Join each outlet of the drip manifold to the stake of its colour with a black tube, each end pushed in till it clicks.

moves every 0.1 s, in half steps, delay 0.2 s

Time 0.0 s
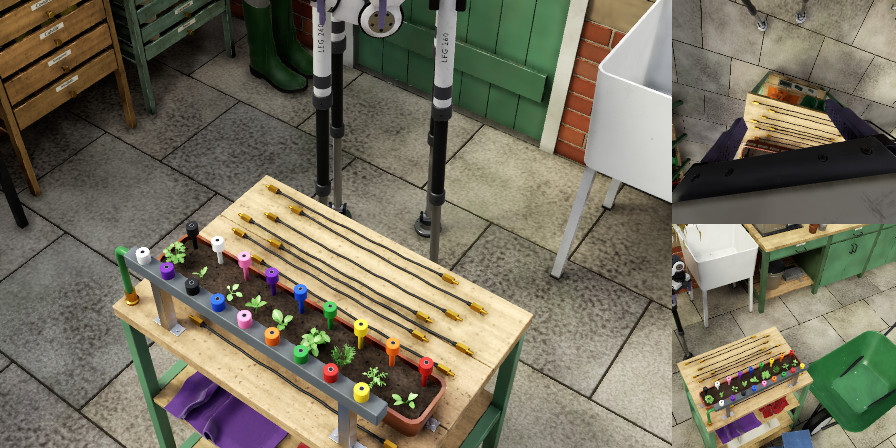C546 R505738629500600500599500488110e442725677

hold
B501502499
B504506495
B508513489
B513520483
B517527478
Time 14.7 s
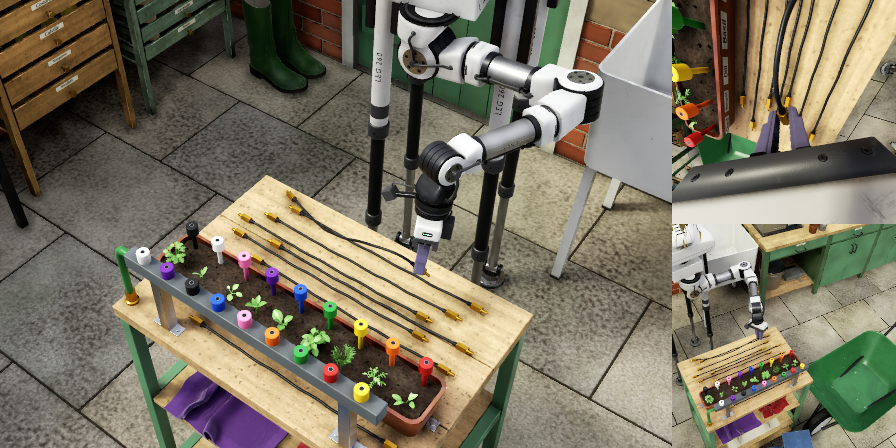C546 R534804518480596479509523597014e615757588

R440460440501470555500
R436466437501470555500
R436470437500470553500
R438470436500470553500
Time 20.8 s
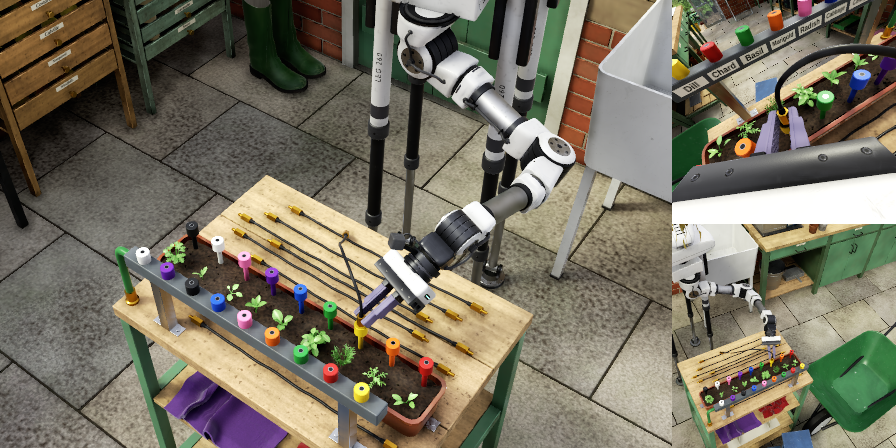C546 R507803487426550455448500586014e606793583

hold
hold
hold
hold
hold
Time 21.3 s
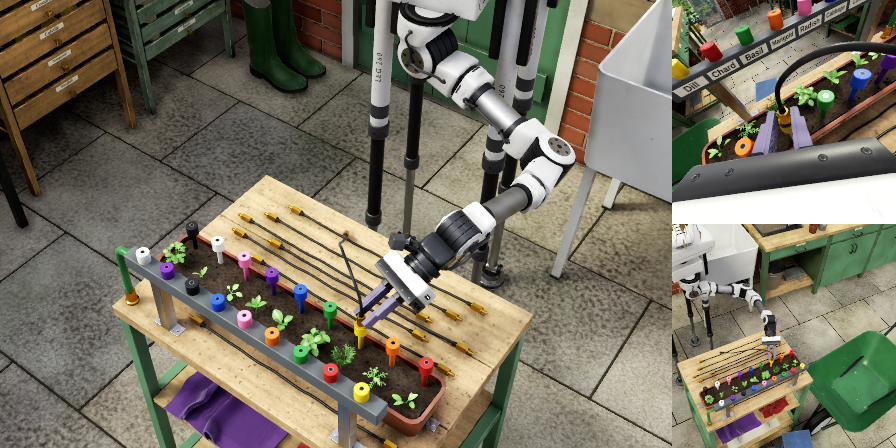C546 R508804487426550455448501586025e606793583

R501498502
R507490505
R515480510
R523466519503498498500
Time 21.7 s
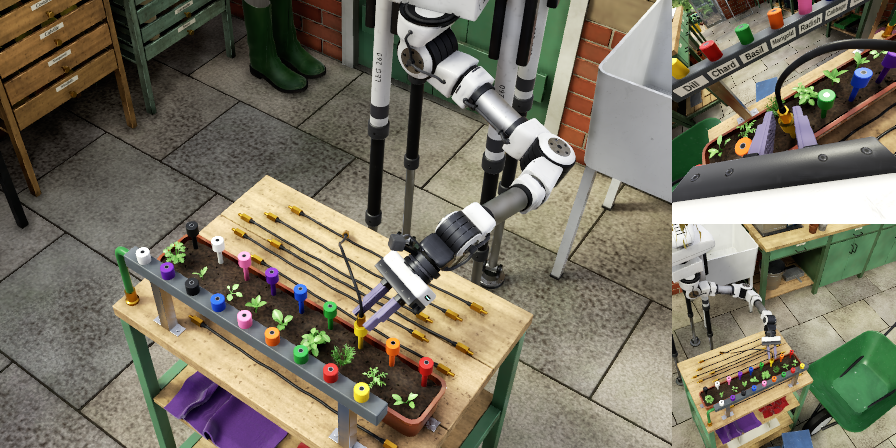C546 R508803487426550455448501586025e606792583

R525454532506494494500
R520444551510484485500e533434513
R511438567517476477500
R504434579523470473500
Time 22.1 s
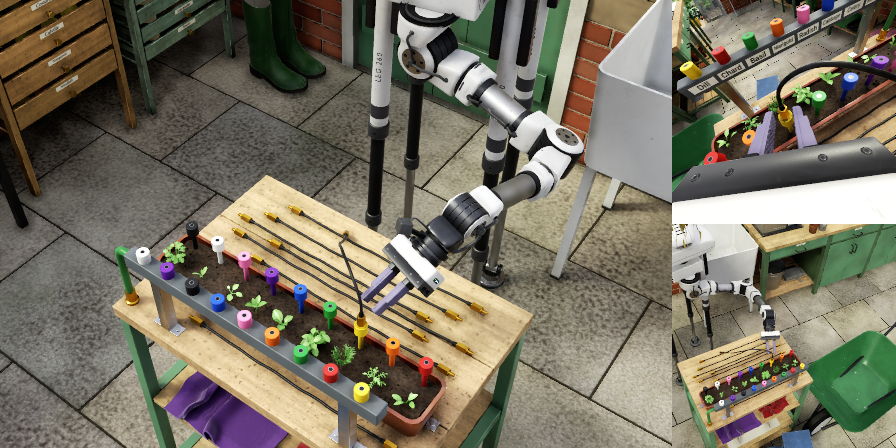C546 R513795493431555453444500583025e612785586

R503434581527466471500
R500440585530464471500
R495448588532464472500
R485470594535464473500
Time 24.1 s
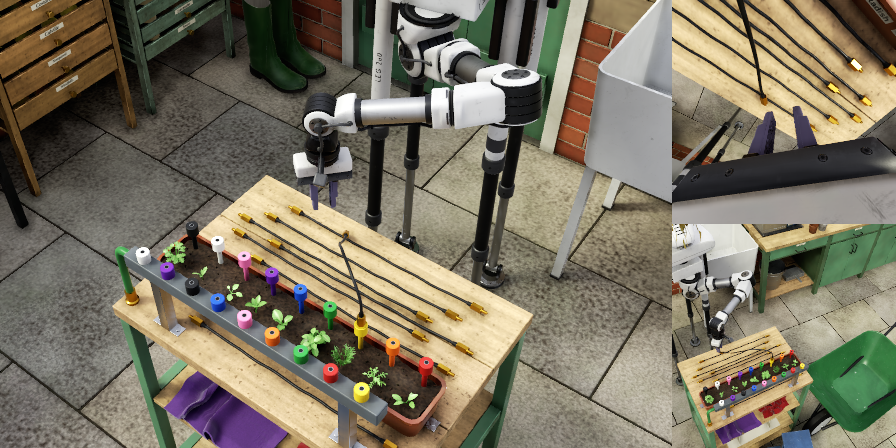C546 R490809566501600497403500477025e579739566

R500500500
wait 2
R511514507498506497500
R525532516494512494500
R542556524489520488500
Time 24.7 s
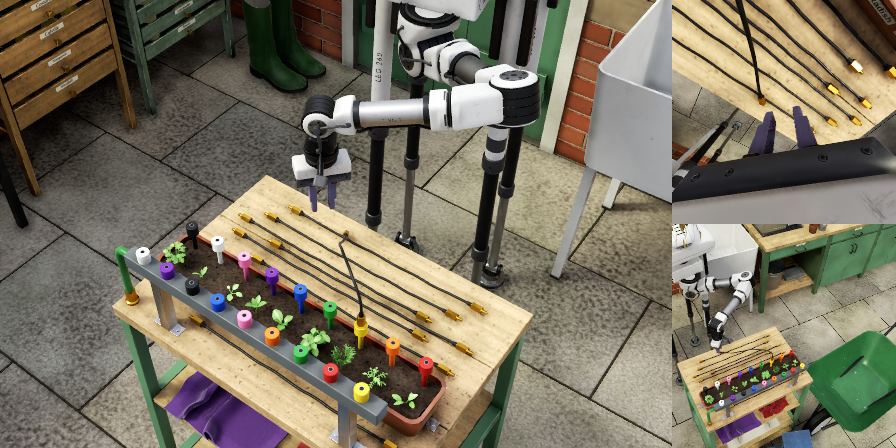C546 R490809566501600497403500477025e579739566

R550570527485526486500
R545574518487522489500
R533566502492514493500
R519552489495508496500
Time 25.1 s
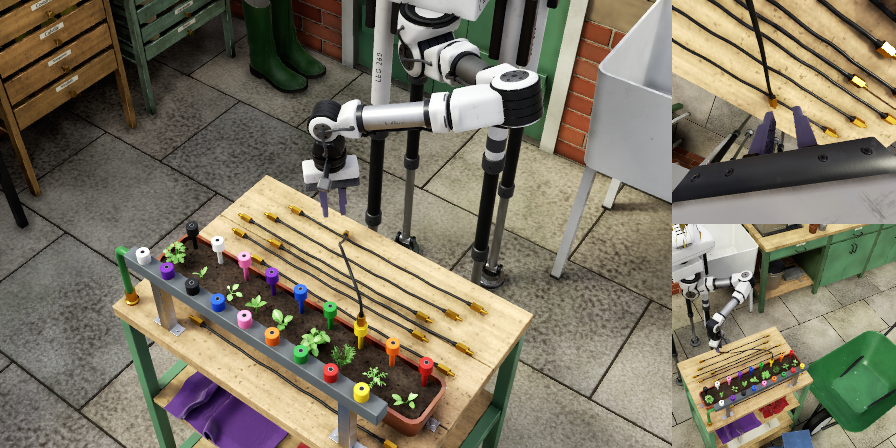C546 R498821570508599488401507492025e580740566

R509538483
R501524486
R501514490
R501506497
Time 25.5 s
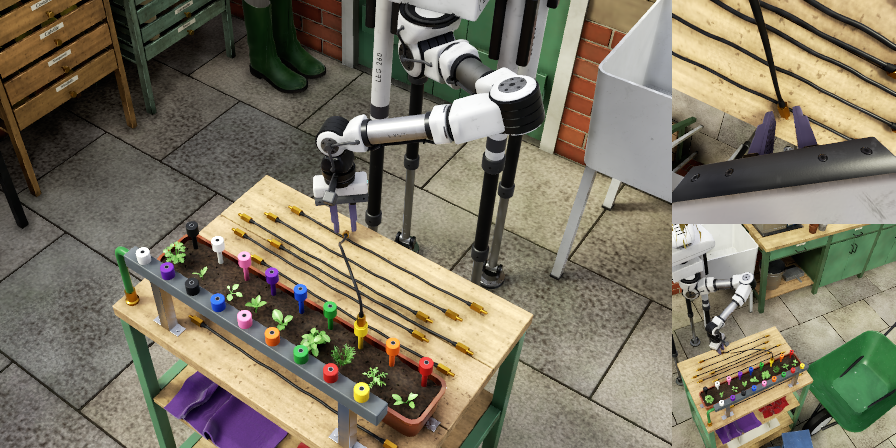C546 R502831568510598485401509496025e580743565

hold
R500500500
hold
hold
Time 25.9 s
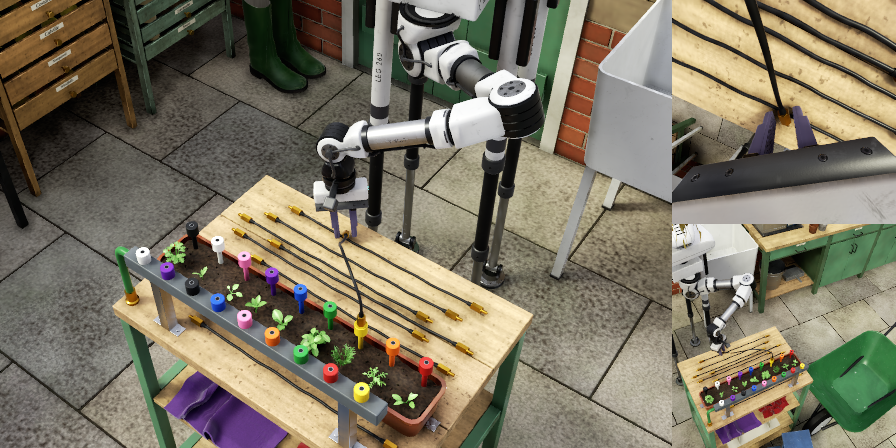C546 R502832568510598485401509496025e580744565

hold
R500500500500500500475
hold
hold
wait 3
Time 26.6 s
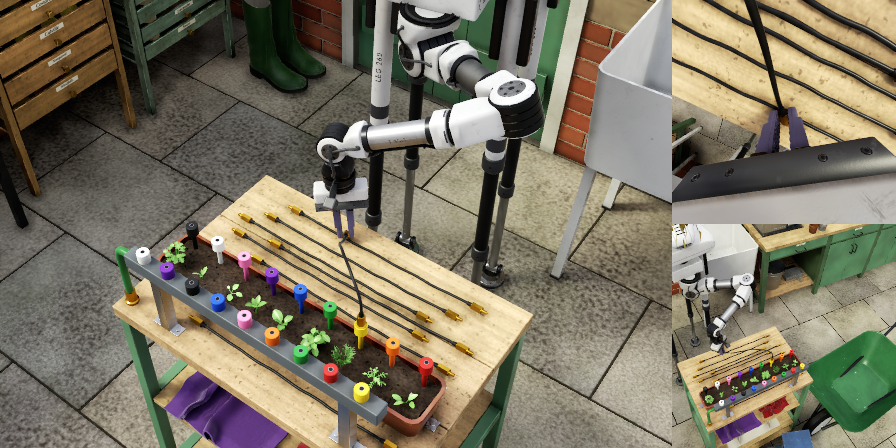C546 R502832568510598485401509496013e580744565

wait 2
R500488504
R499470505
R498448501498500501500
R500430488494502501500e516474516
R500410461488504503500e531492517
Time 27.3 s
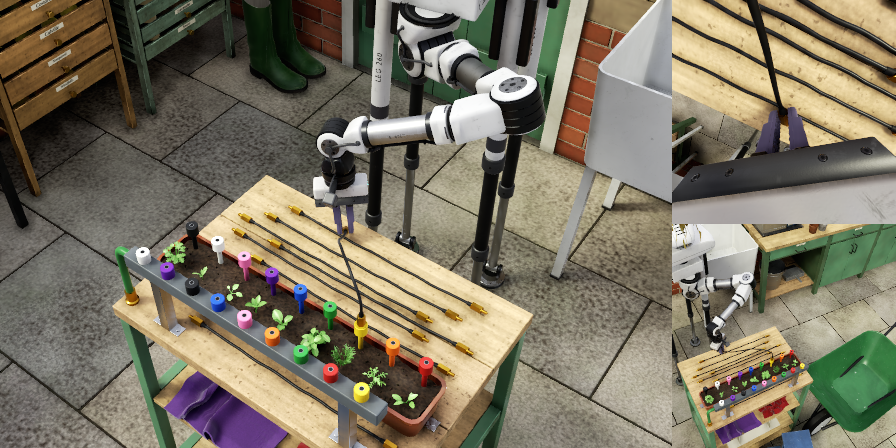C546 R501827568509598484400509496013e581740566

R504396435481506504500e536488523
R504390419480508505500e536486526
R505386416477510504500e530494520
R504386415477510504500e524492518
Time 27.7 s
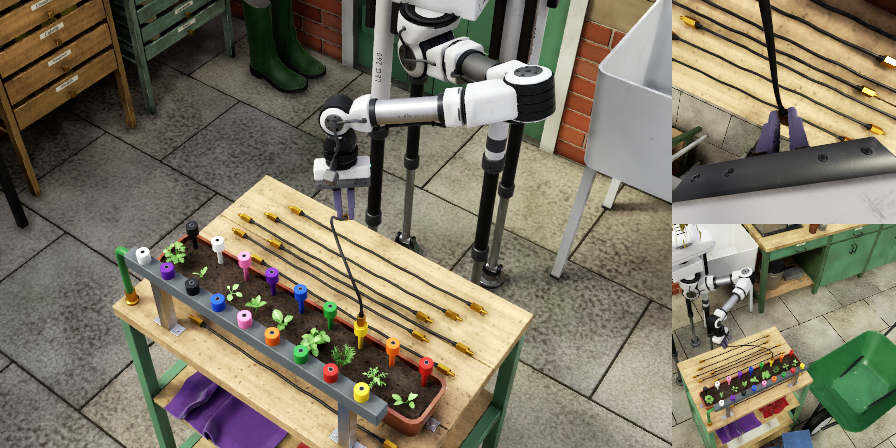C546 R502807557506596474400506499013e588737571

R503386413475508505500e521478520
R500394408475508505500
R498402400475508505500e505496504
R494418388477508504500e496520489
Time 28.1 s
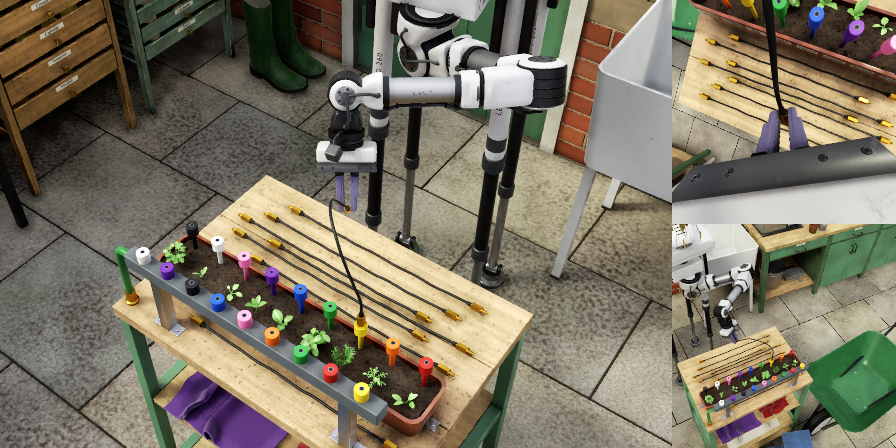C546 R502784540501591458400503505013e592734574

R490432379478508506500e488520484
R487438374475510505500e483508487
R488440371475510505500e481502488
R490448370475510505500e480506486
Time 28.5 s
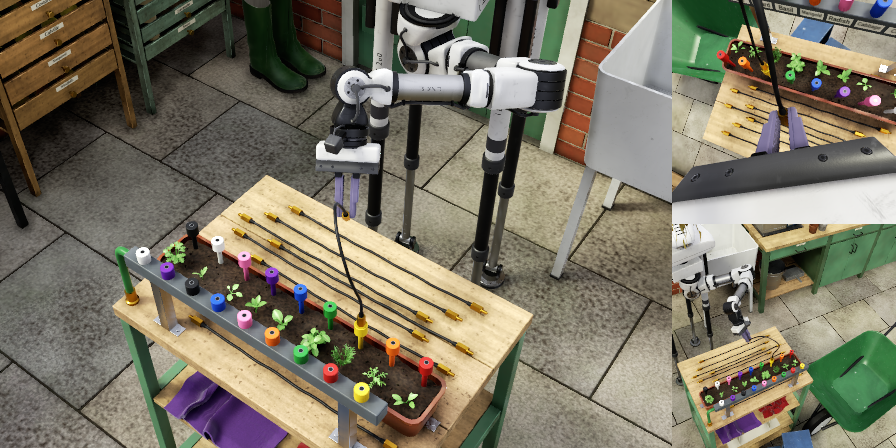C546 R501769516495584445401501511013e590736572

R495460367476508507500
R504476366476508507500
R512488364476508507500
R515496362475508505500
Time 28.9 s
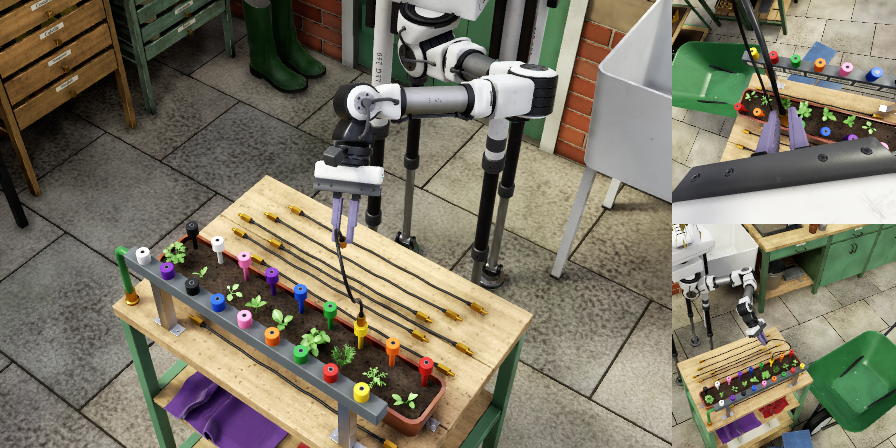C546 R500760490488574434401500517013e586739569

R517500361475508505500
R516504366476510507500
R512514373476510507500
R506544390476508507500
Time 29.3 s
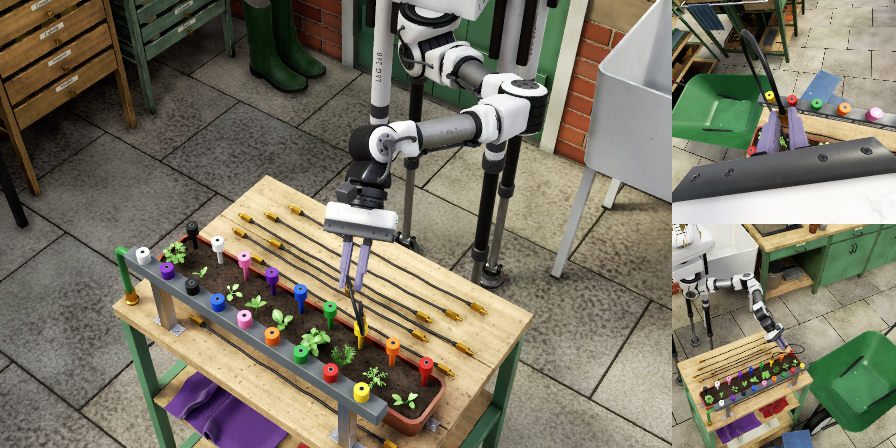C546 R504760462482562424403499523013e581746565

R500572412477508504500
R498578436481506504500
R497564458486506504500
R495536480
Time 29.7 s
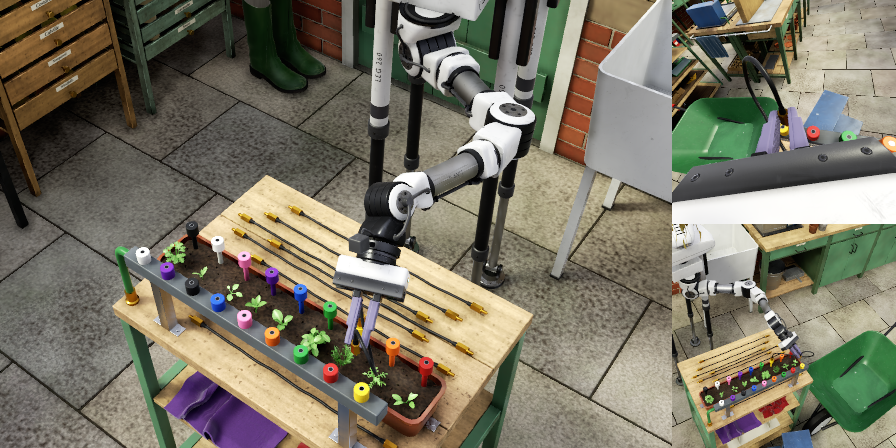C546 R505771444476550417404500528013e577757561

R498516492
hold
hold
hold
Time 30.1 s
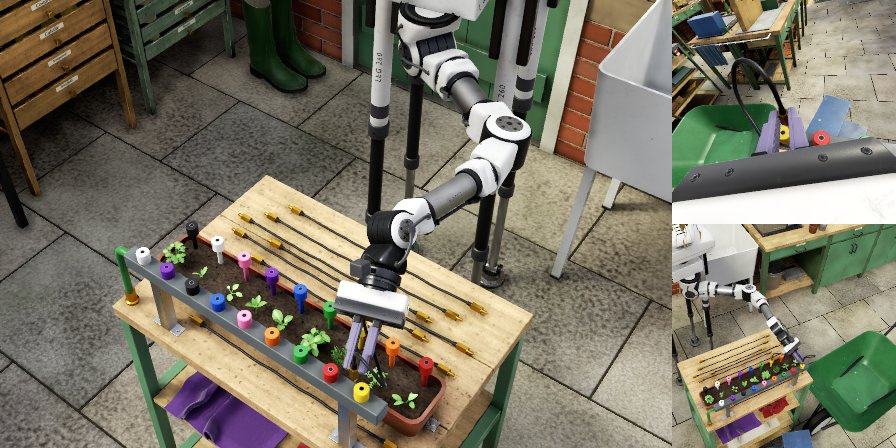C546 R504776441474547416404500529013e576761560

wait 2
R511508507498500501500
R522518510
R521522504499500503500
R506518494
R498516492
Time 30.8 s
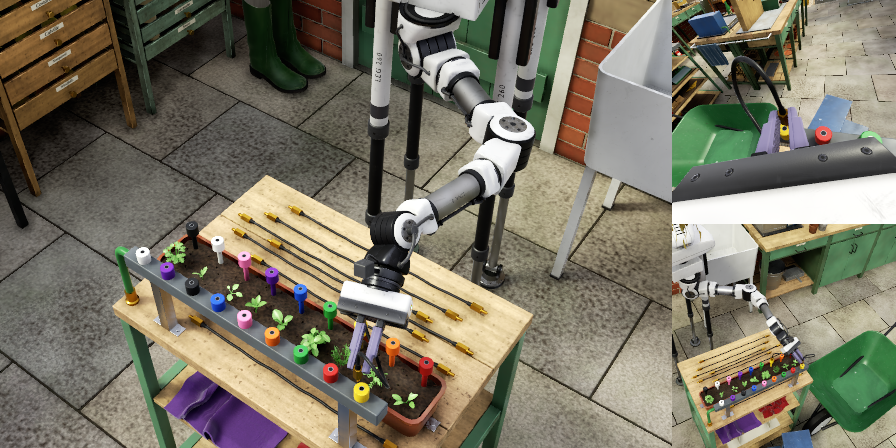C546 R507778442474546415404500529013e580763562

R498512492
R501510495
R500512496
R499518498502500499500
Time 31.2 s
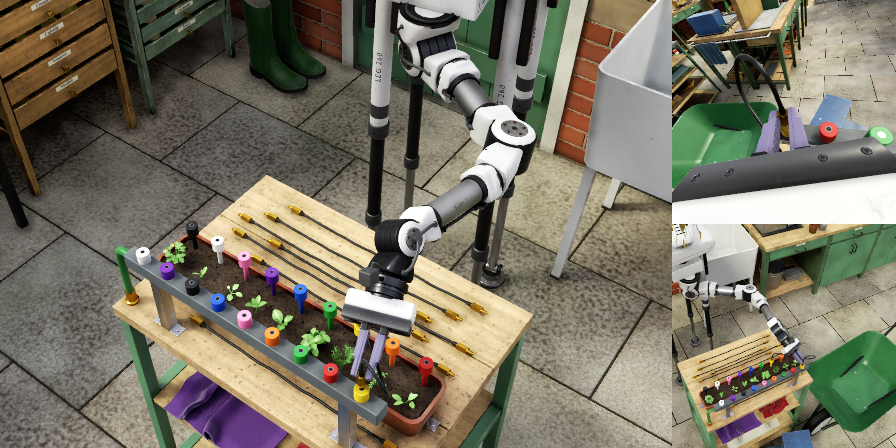C546 R507781441473546415404499529013e579764561

R500524500503500498500
R500524500
hold
hold
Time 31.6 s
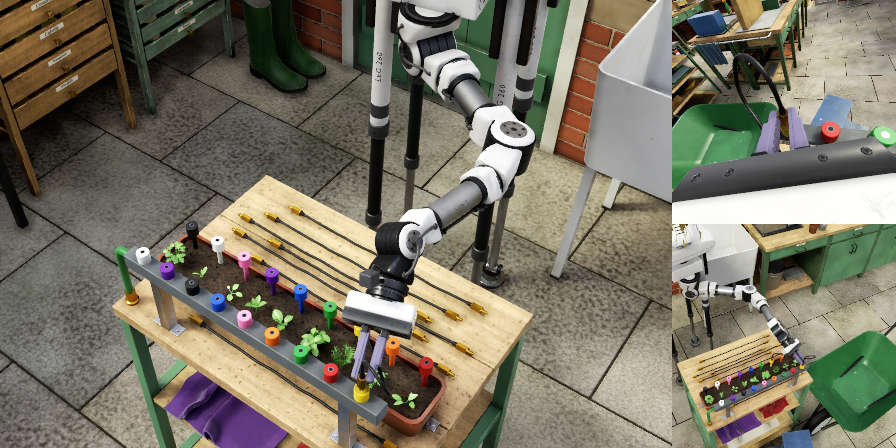C546 R507782441473546415404499530013e579765561

R499526498508500498500
R501532497
R501536497508500498500
R501538497
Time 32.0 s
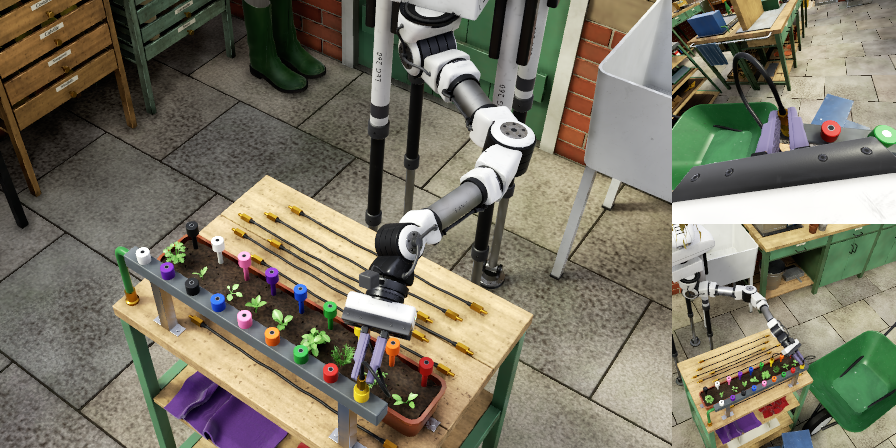C546 R507782441473546415405499530013e578765561

R501540497510498497500
R501542497
R501544497
R501544497511500496500
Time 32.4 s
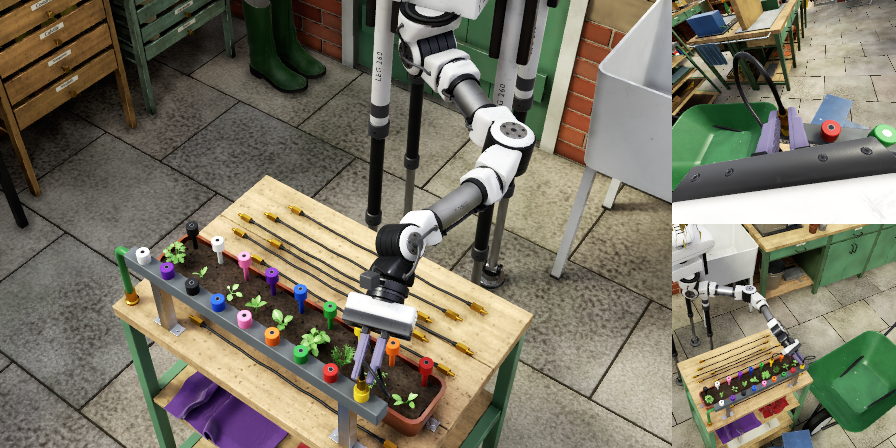C546 R507782441473546415404499530013e578766561

R501546497
hold
R501542497
hold
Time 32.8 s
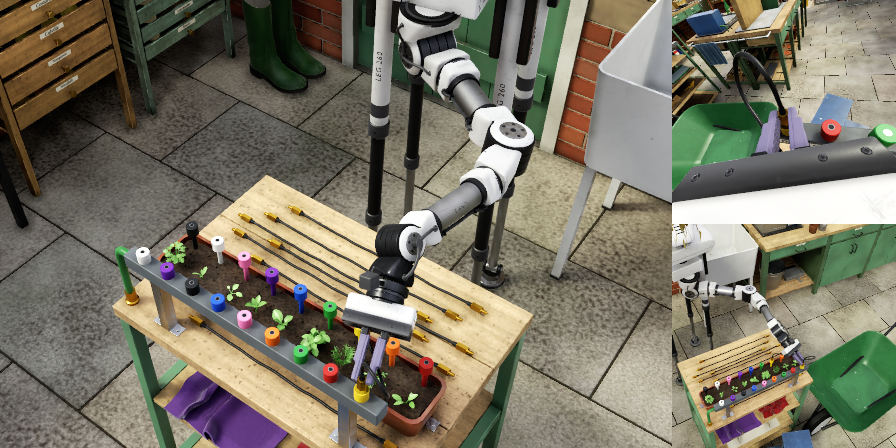C546 R507783441473546416405499530013e578766561

hold
R501540497
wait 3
R501538497
R499528498506498499500
R500518500504498500500
R500510500503500501500
R500504500500500500500
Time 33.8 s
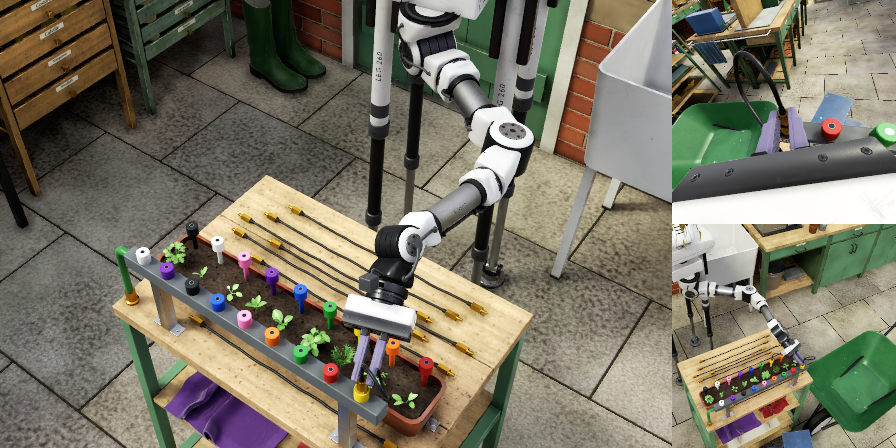C546 R507784441474546415404499529013e578766561

R500502500
hold
hold
R500502500500500500510
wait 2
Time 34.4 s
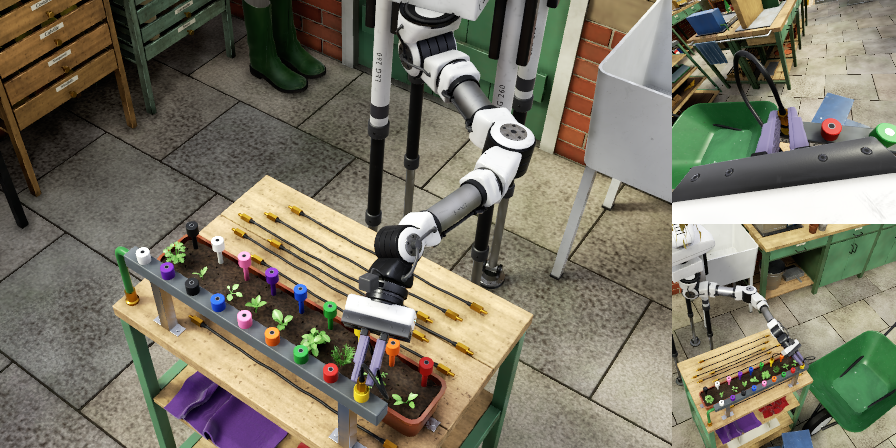C546 R507784441474546415404499529013e579766561

hold
R503494505
R505486513
R504472528e525478511
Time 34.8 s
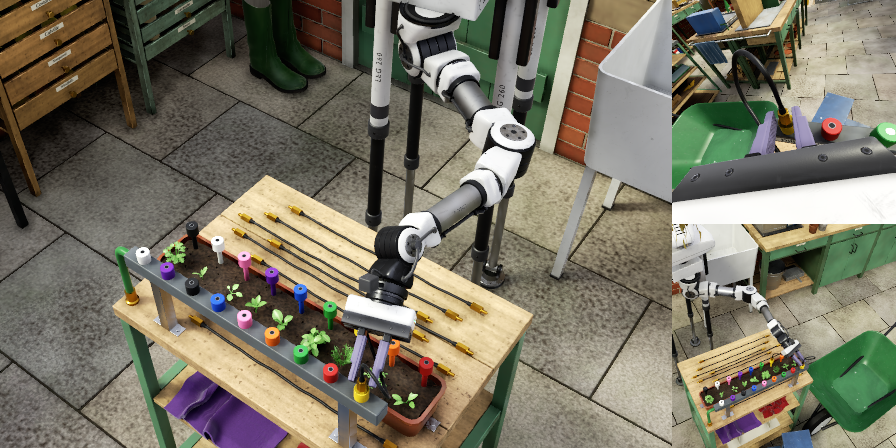C546 R507784441474546415404499529023e579766561

R499462542
R482452557503500498500
R456450572508500498500
R438446582511500496500
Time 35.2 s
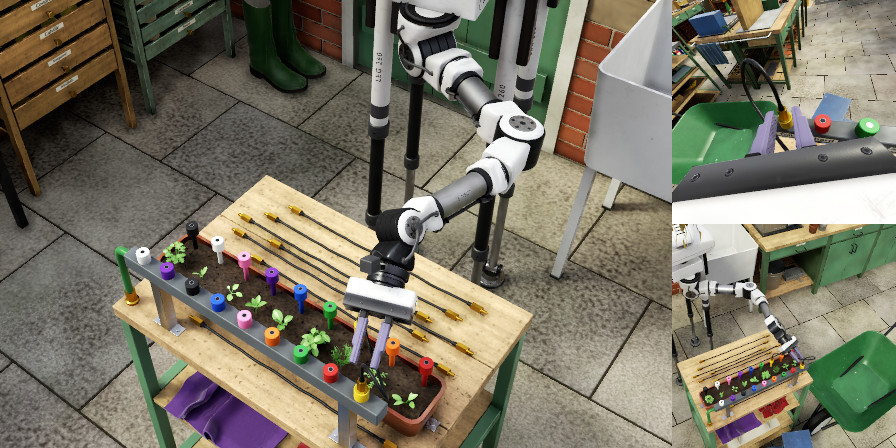C546 R507776449474547416404499529023e584761564

R437448591513500495500
R455446598521500493500
R478448607531502489500
R509454608536508486500
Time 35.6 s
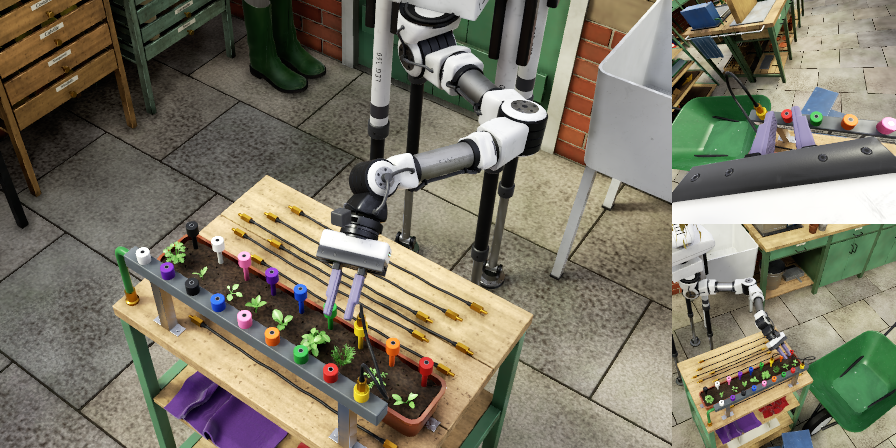C546 R496765467476555420404500529023e583751564

R534470600539516484500
R555488588540524482500
R568500578540532482500
R577510573539540480500
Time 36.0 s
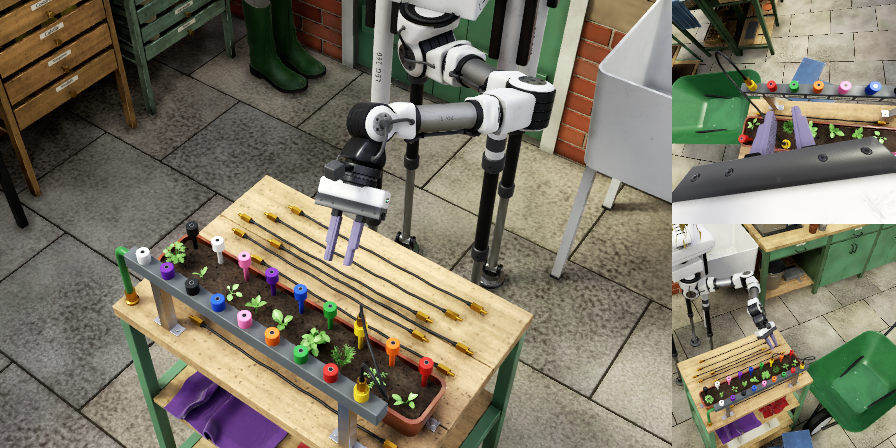C546 R501759487476576440407501538023e587742569

R581516569538544478500
R580526563536546475500
R581540553532548472500
R580556544529550470500
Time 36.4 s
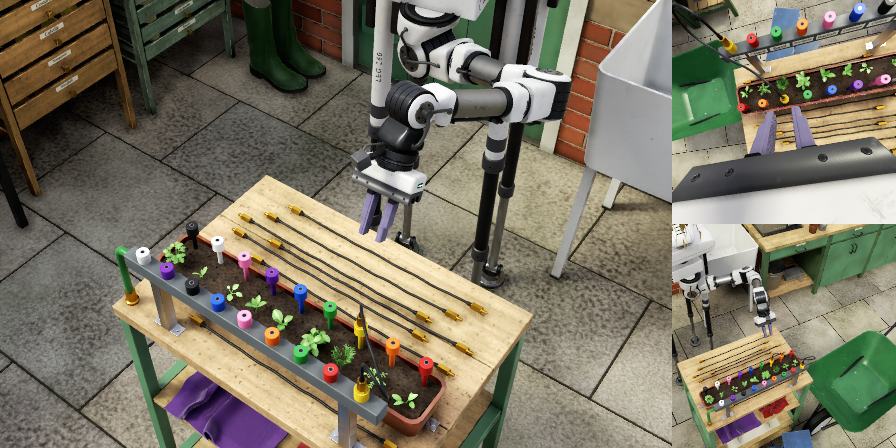C546 R516761501476592468422501563023e595742573

R583566540528552468500
R582572538524554465500e518496515
R583572540520554463500e519482521
R583570540515556462500e521468529
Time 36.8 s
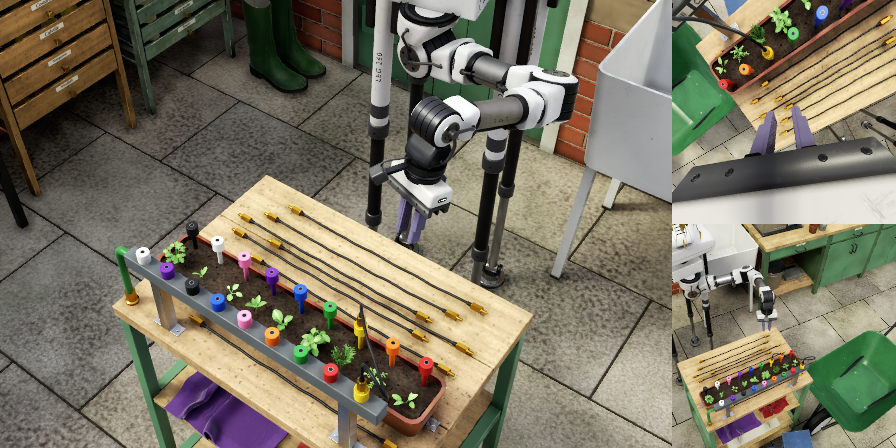C546 R532774510490599493450501587023e599744575

R586568541513556463500e526478529
R585570539509558463500
R583570540504558463500
R575576533501560465500
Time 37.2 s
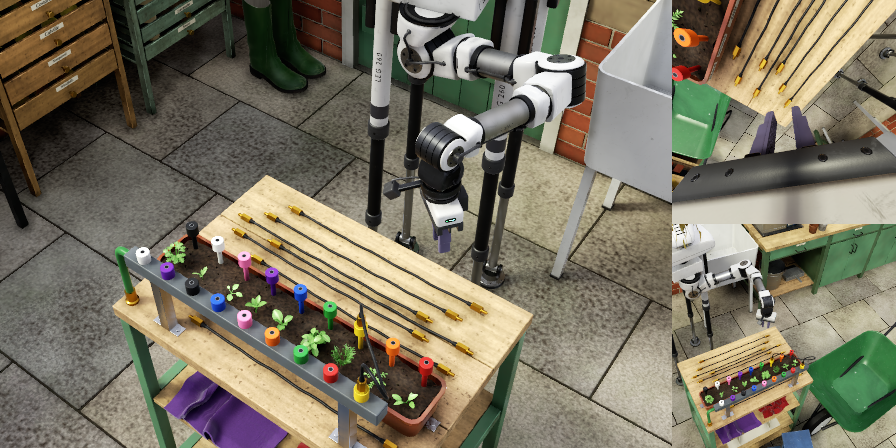C546 R550787518516599501488501599023e604740581

R563582521497560467500
R547592505493560472500
R533602493491560475500
R523596487491554480500
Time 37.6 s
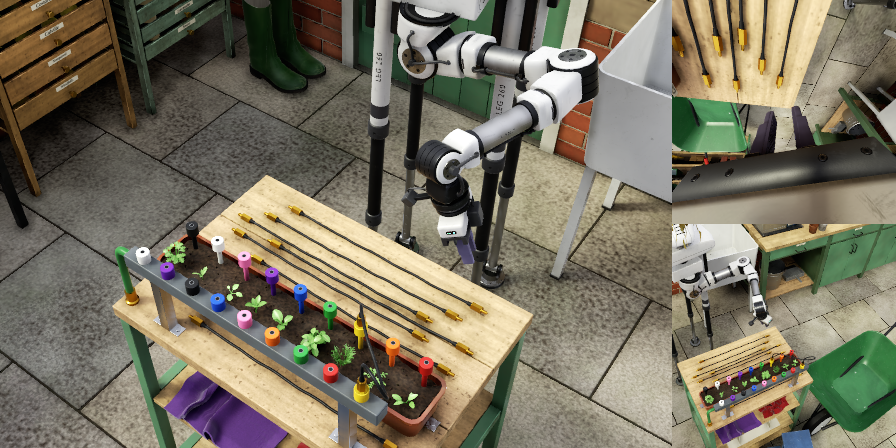C546 R563804523536593488530501595023e612743587

R515578489493544483500
R509548492494528490500
hold
R501504497
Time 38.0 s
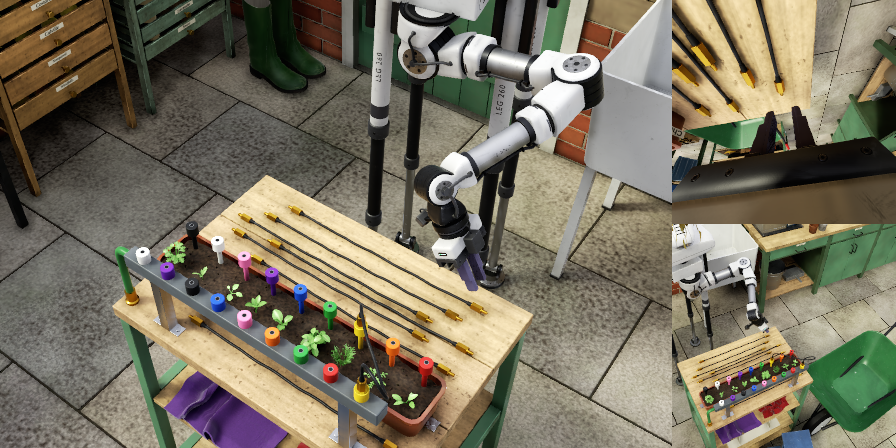C546 R567820521540587471559500581023e614747589

R500500500500500500500
hold
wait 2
R499512498
R501526497
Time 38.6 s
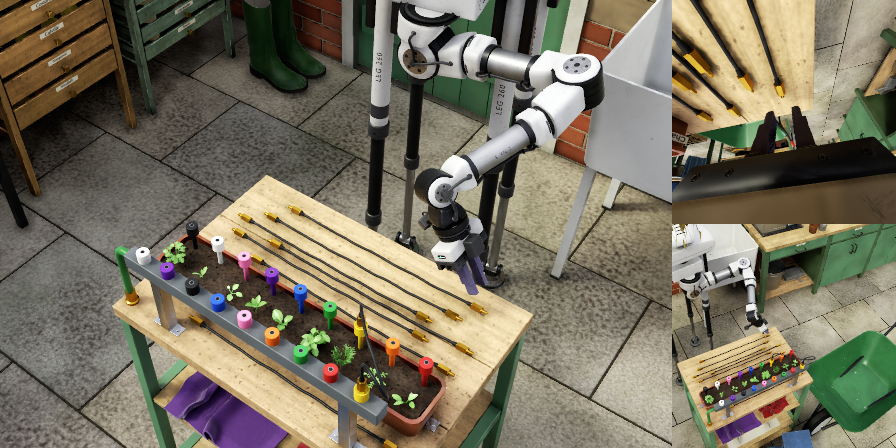C546 R567821521540587470560500580023e615747589

R501546497
R502556496
R501552497
R502540499500502500500e502530496
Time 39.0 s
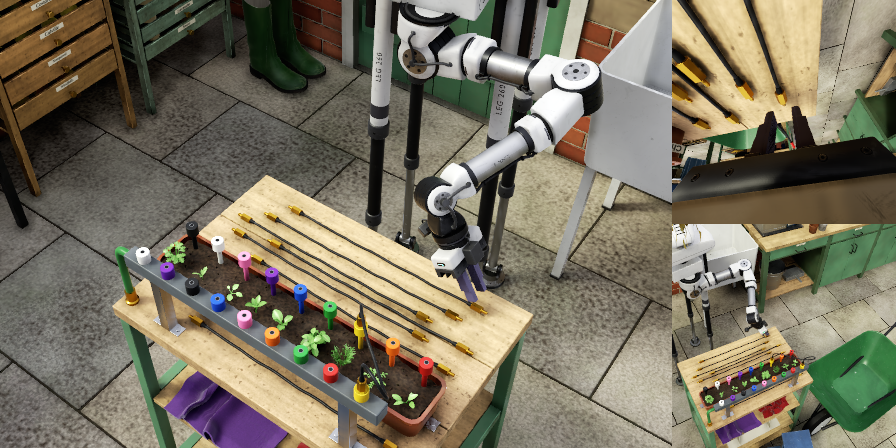C546 R567829520540587470560500580023e614751587

R500526500e501522497
R500516500
R499508498
hold
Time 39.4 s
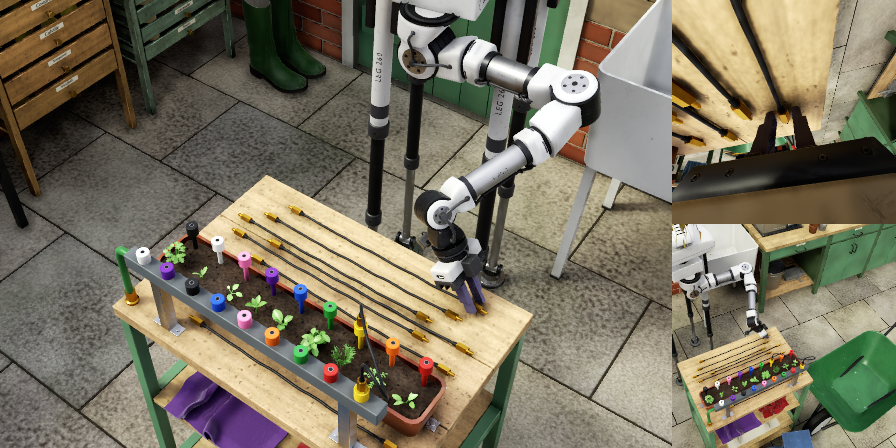C546 R567835520540587470560500580023e614756587

hold
hold
hold
R500502500501500502477
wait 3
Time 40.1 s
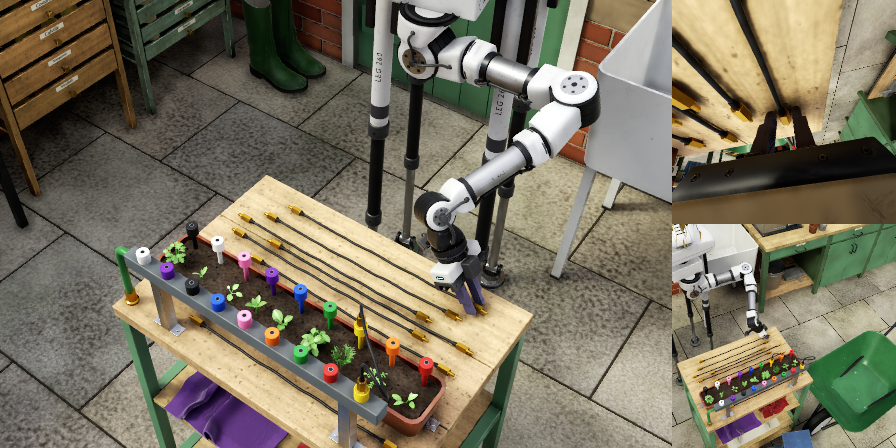C546 R567835520540587470560500580023e614756587

hold
hold
hold
hold
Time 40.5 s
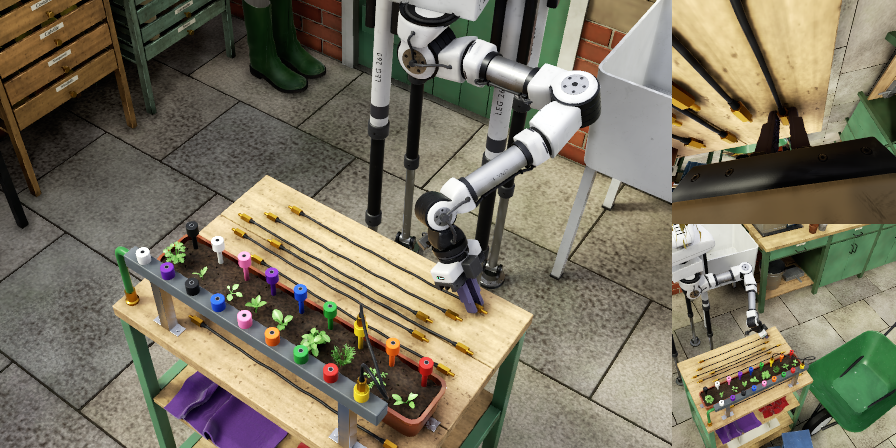C546 R567835520540587470560500580014e614756587

R500488500
R499474498
R497454495499496505500
R493444488501492513500
R488440470502484527500
R480442456502476540500
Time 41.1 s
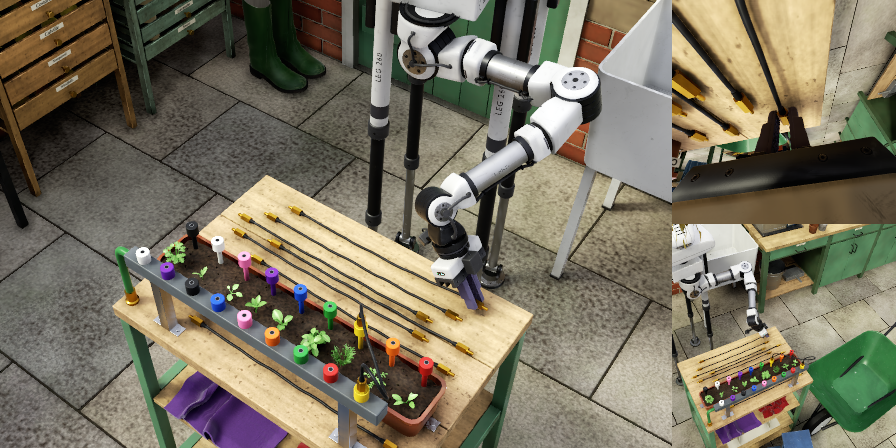C546 R567829519538588471559502581014e615752588

R474444446501472550500
R472444443501470555500
R473444442502470556500
R472442440503470554500
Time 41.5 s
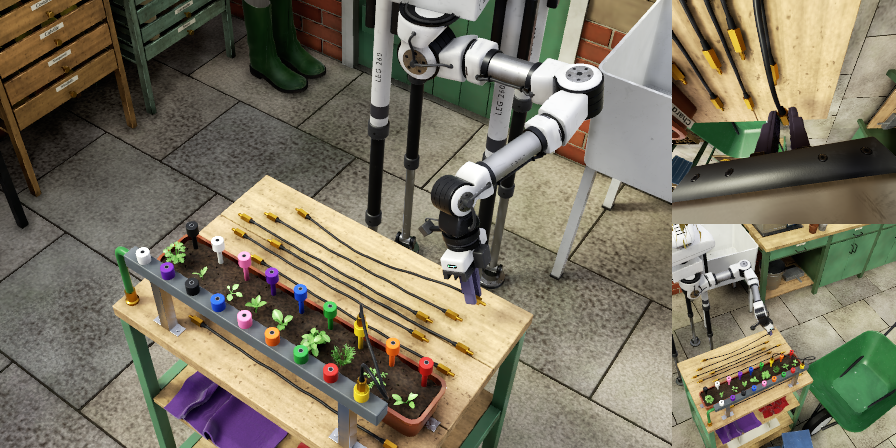C546 R562817511516596477542515589014e616755589

R471440441503470554500
R468442440501470555500
R470446439501470555500
R465450439501470555500
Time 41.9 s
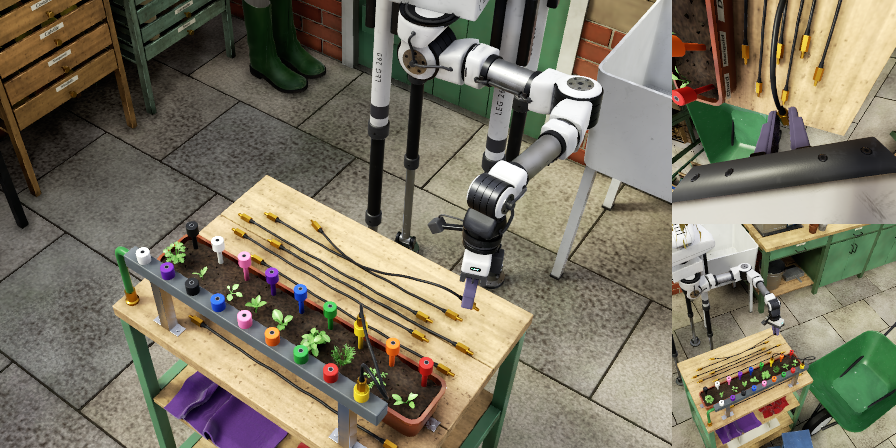C546 R556806499483596479514524596014e615761586

R458458439503470554500
R453466439502470552500
R451470438500470553500
R451472438501470555500
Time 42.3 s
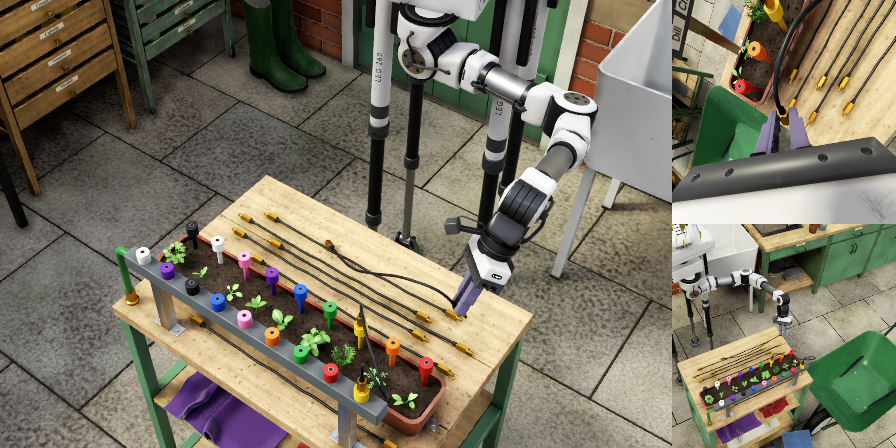C546 R549796486453585474485521597014e611768582

R453480439501470555500
R457492442502472552500
R466504453502476543500
R476512466500482532500
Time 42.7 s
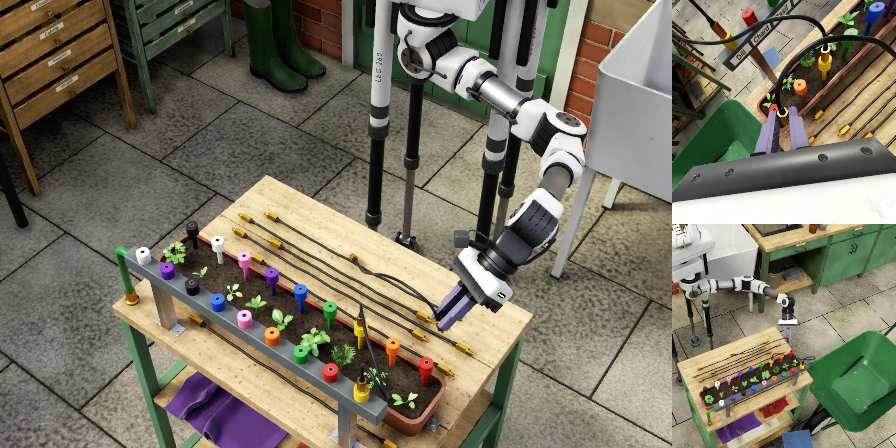C546 R539792474432564463459509591014e606778579

R488512484500490516500
R497506495500496507500
hold
R500500500500500500500
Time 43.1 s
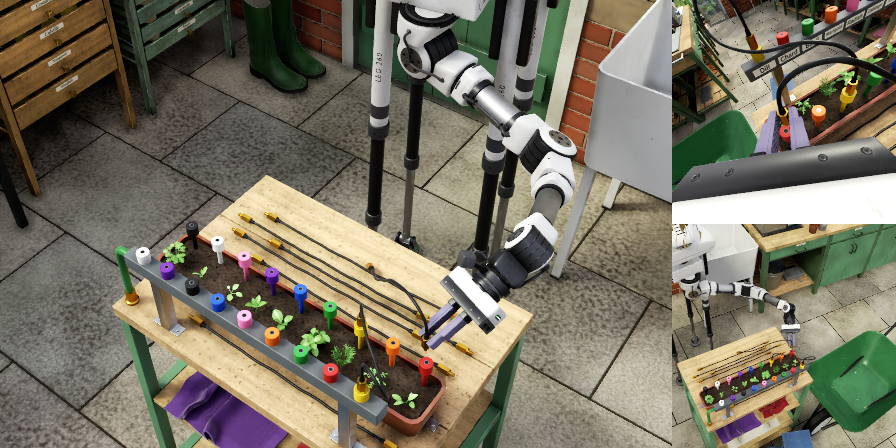C546 R534794468426550455448500586014e604785578

hold
hold
hold
hold
